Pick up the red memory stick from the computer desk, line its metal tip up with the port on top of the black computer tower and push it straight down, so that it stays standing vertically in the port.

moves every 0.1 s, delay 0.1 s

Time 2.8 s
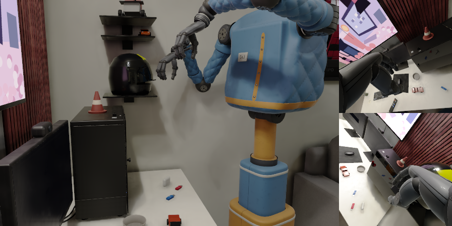C509 R500510603500600499415500448032t517523623i526571624m506572624r485573621e552522652 L518486525501600500589499545043t517483624i526423625m506423625r485423621e576443466

R503500499499500500500t500498501i500502501m500501501 L503499502
R506507491496500497500i500502500m500501500e505499506 L502501504500502500500
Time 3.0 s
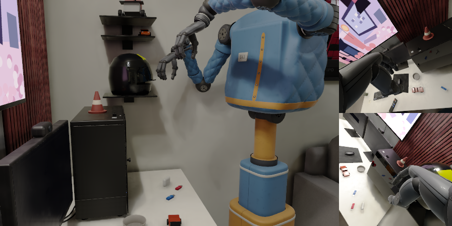C509 R500510603500600498415499448032t517523623i526571625m506572625r485573621e553522652 L519486526501600500589499545043t517483624i526423625m506423625r485423621e576443466

R511515482494500495500e511497514 L501505506500503500500
R513523478493500494500e517496519 L501510510500505501500
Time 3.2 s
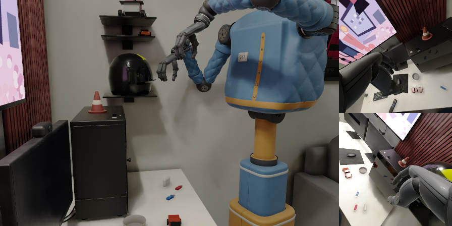C509 R502513599505600494414501448035t517521624i526572625m506572625r485573621e555521655 L518487527501600500590499543043t517483624i526423625m506423625r485423621e576443467

R515528477491501493500e522500514 L501514515500507501500
R502498499499500500500 L503495498500499500500
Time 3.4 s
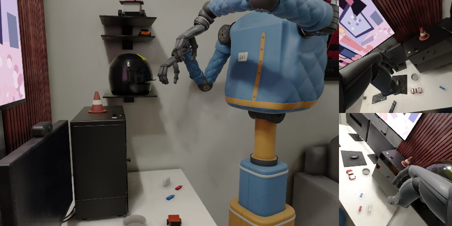C509 R503514597505600493415501448035t517521624i526572625m506572624r485573621e556521656 L518491530501600500593499538043t517483624i526423625m506423625r485423621e575445468

hold
R502498499
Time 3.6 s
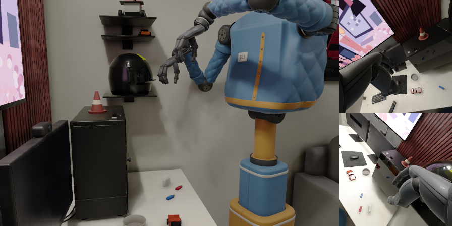C509 R503515598506599492415501448035t517521624i526572625m506572624r485573621e556521655 L518488528501600500591499541043t517483624i526423625m506423625r485423621e576444467

hold
L501499499
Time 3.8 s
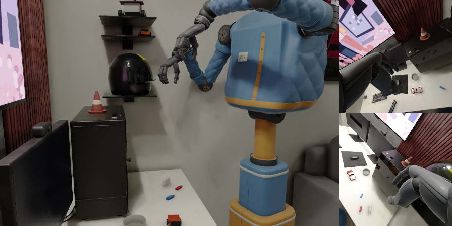C509 R503514597506599492415501448035t517521624i526572625m506572624r485573621e556521655 L519488528501600500591499541043t517483624i526423625m506423625r485423621e576444467

hold
R502500500
